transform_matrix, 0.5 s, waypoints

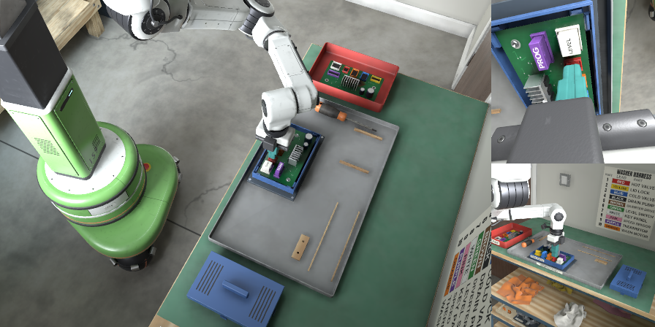R 675 -57 66, 0 1 -100, -98 21 0, 0. Base. Camera 770 -750 1187, -13 49 -86, 97 24 -1
matrix: -0.212 -0.977 -0.003 0.675 -0.977 0.212 0.005 -0.057 -0.004 0.004 -1.000 0.066; gripper: 0.000
base: 0.000 0.000 0.000

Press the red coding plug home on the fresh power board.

matrix: -0.211 -0.977 -0.004 0.672 -0.977 0.211 0.004 -0.067 -0.003 0.005 -1.000 0.070
